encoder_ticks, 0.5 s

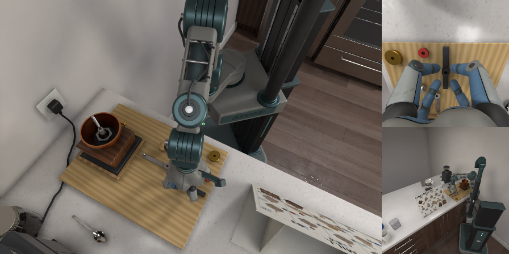R joints -38 -28 11 110 0 59 62, 329 424 964, 0 0 -100, 100 8 0, 39, tips 0 -29 158, 28 0 158, 0 29 158, -28 0 157. Torso joints 581. Base. Camera 377 648 1699, -13 -49 -87, -97 24 1
1612,1726,2177,3299,2049,2718,2755,39,0,-29,158,28,0,158,0,29,158,-28,0,157,581,0,0,2048

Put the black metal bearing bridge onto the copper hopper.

1614,1725,2193,3314,2049,2685,2754,39,0,-29,158,29,0,158,0,29,158,-29,0,158,581,0,0,2048
